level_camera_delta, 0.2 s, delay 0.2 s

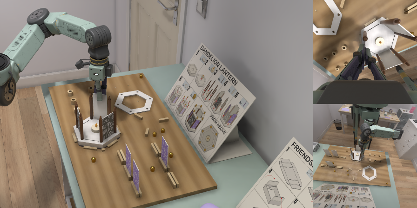R -165 899 1298, 0 100 0, -15 0 -99, 1. Base. Camera 1054, 3 58 81, 100 -5 0

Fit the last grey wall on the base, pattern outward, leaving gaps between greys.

R500505500500500500499
